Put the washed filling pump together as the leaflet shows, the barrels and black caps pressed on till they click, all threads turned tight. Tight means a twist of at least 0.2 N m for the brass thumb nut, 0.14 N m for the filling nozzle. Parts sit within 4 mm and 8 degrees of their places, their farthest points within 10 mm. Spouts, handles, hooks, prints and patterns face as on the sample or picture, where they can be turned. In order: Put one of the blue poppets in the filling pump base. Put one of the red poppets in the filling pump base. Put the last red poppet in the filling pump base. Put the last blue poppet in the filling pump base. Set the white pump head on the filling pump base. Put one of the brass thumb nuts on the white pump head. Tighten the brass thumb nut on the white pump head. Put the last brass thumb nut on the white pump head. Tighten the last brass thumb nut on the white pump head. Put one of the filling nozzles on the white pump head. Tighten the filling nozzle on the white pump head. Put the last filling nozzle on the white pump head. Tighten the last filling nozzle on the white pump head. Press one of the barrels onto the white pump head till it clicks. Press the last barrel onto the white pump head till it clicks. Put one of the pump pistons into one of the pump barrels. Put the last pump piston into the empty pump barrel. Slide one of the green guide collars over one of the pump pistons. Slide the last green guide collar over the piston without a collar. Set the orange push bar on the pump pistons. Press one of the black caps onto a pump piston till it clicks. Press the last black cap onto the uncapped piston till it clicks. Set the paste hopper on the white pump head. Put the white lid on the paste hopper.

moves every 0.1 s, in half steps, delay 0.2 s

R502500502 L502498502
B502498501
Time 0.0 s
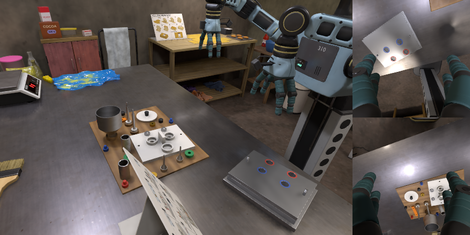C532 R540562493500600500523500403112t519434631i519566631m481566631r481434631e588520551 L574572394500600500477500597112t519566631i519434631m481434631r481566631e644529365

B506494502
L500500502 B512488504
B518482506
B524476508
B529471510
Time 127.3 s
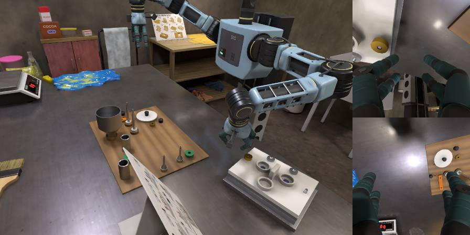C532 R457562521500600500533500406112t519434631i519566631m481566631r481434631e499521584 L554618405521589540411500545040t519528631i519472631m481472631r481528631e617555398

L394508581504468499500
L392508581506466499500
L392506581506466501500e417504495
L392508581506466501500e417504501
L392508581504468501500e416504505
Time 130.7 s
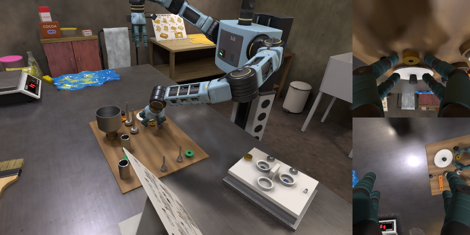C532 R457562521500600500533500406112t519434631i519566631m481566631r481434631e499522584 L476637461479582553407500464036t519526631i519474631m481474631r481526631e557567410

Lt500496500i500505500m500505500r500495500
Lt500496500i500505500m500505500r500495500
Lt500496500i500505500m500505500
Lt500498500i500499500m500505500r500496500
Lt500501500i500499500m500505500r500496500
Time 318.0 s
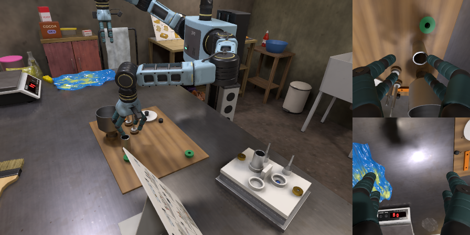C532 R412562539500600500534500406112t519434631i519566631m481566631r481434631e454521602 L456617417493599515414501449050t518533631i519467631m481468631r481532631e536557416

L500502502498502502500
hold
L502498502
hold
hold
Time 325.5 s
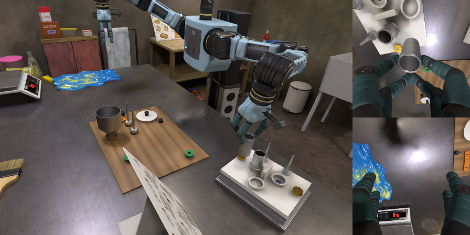C532 R412562539500600500534500406112t519434631i519566631m481566631r481434631e454521602 L560594377494598517411503454028t518520629i519476631m481496630r481505630e602548434

L600554466
L571570476497502496500
L541568486t500472487i500546469
L518548496
hold
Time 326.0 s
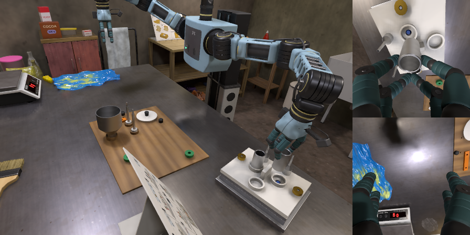C532 R412562539500600500534500406112t519434631i519566631m481566631r481434631e454521602 L582605369495598518411504454028t518520629i519476631m481496630r481505630e602548434

hold
hold
hold
L502500502
L501506504
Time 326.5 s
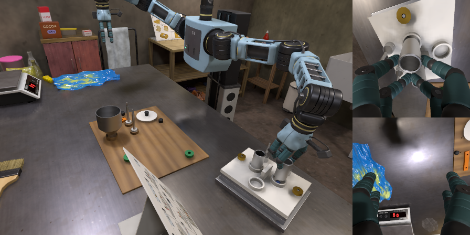C532 R412562539500600500534500406112t519434631i519566631m481566631r481434631e454521602 L583608369496598517411504455028t518520630i519476631m481496630r481505630e603549434

L501510504498500500500
L501512504
L502510502498500502500
L502510502
L500512502
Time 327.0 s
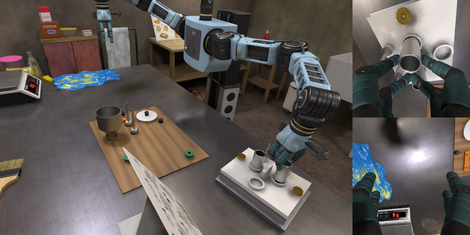C532 R412562539500600500534500406112t519434631i519566631m481566631r481434631e454521602 L583611369495599516411503454028t518520630i519476631m481496630r481505630e603549435

L501512504
L501512504
L503510504
L502510502
L502506502
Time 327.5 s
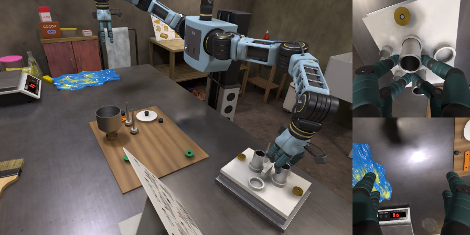C532 R412562539500600500534500406112t519434631i519566631m481566631r481434631e454521602 L583614369495599516411503455028t518520630i519476631m481496630r481505630e603550435

hold
L502498502
hold
hold
hold
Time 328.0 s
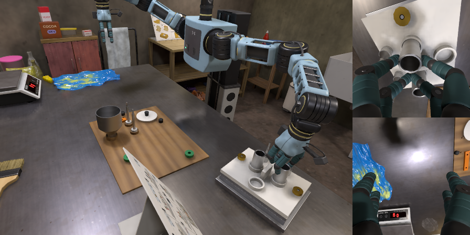C532 R412562539500600500534500406112t519434631i519566631m481566631r481434631e454521602 L583614369495599516411503455028t518520630i519477631m481496630r481505630e603550434

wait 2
L500502502
L500506502
L500510502
L502514502
L502518502
L502522502
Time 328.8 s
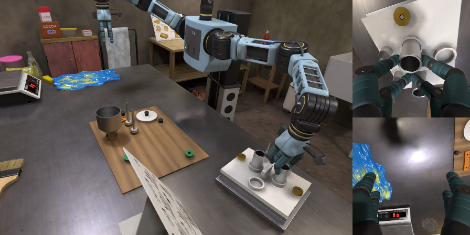C532 R412562540500600500534500406112t519434631i519566631m481566631r481434631e454521602 L583614369495599515411503454027t518520630i519477630m481496630r481505630e603550434

L502526502t500470485i500545472
L502530502
L502532502
L502532500
L504532499
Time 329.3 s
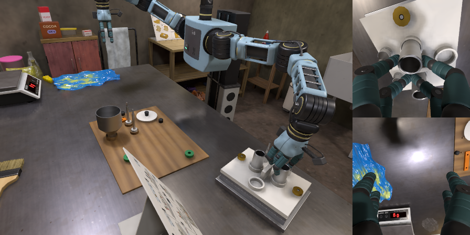C532 R412562540500600500534500406112t519434631i519566631m481566631r481434631e454521602 L583616369495599515411503455027t518520629i519477630m481496630r481505630e602550434

L504532499
hold
L503506494500500500500
hold
hold
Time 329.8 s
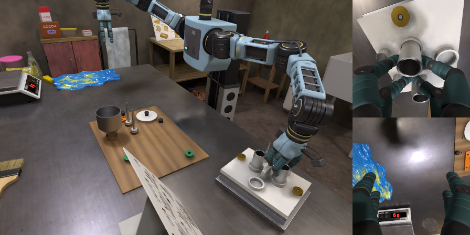C532 R412562541500600500534500406112t519434631i519566631m481566631r481434631e454521602 L583617369495599514411502455027t518520629i519476630m481496630r481505630e602550434

hold
hold
hold
L503500495500500500500t501474487i500542476m500538468r500462468
L502496498498500500500t500487496i500521493m500520489r500480489
L502494498t500501500i500499500m500499500r500501500
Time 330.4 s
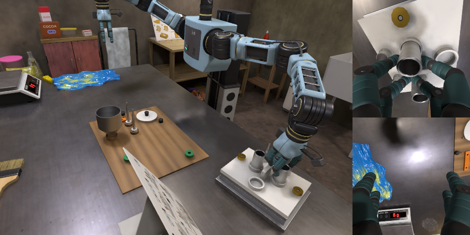C532 R412562540500600500534500406112t519434631i519566631m481566631r481434631e454521602 L583617369496599514411503455027t518520629i519476630m481496630r481505630e603550434

Lt500503500i500498500m500497500r500503500
L502496498498500500500t500504500i500496500m500496500r500504500
Lt500514501i500488500m500480500r500520500
Lt501514501i500486500m500476500r500524500
Lt501508501i500492500
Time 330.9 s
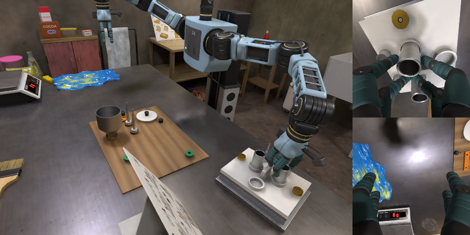C532 R412562539500600500534500406112t519434631i519566631m481566631r481434631e454521602 L583616368496599513411502455036t518524630i519472631m481491631r481509631e603549435

Lt501500501i500501500
L501500504i500506500
Lt500498500m500498500r500502500
hold
Lm500499500
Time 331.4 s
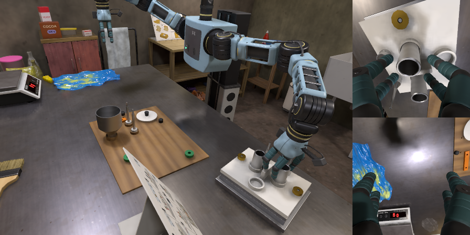C532 R412562539500600500534500406112t519434631i519566631m481566631r481434631e454521602 L583616368496599513411502455051t519533631i519465631m481469631r481531631e603549435

hold
hold
L500476502
L497452505498502500500
L474434520496508501500
L449432539496514501500
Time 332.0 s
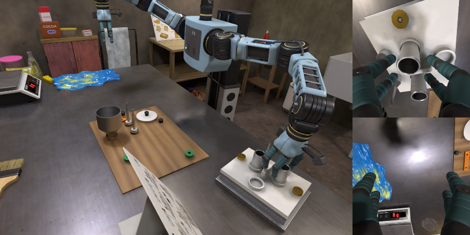C532 R412562539500600500534500406112t519434631i519566631m481566631r481434631e454521602 L582611369496599512410502456049t518532631i519467631m481468631r481532631e604548436

L419446557498522498500e515486520
L403464570498526498500t500494500i500506500m500506500r500494500e512498515
L391482575498530500500t500488500i500512500m500512500r500488500
L389494578498530500500t500494500i500506500m500505500r500495500
L389498578498530500500t500491498i500514497m500514497r500486497
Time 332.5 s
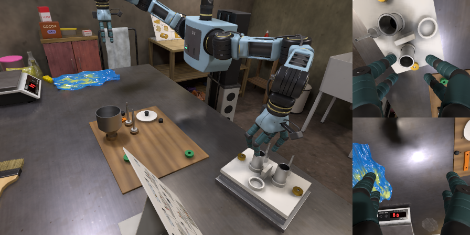C532 R412562539500600500534500406112t519434631i519566631m481566631r481434631e454521602 L563602382499600509404502472034t518524631i519474631m481475631r481525631e607546440

L389500578498530500500t500497500i500504500m500504500r500496500
L387500578498530502500t500490497i500515495m500516495r500485495e478504475
L387502578498530502500t500500501i500499501m500499501r500501501e471514466
L387502578498530502500
L387500578498532502500
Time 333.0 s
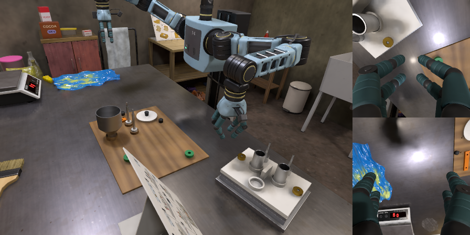C532 R412562539500600500534500406112t519434631i519566631m481566631r481434631e454521602 L541602396502600507400502493015t518516629i519485629m481486629r481514629e603546436

L388500580498532502500
L388500580498530502500
L387500578498530502500
L387500576498530502500
L387502578498530502500
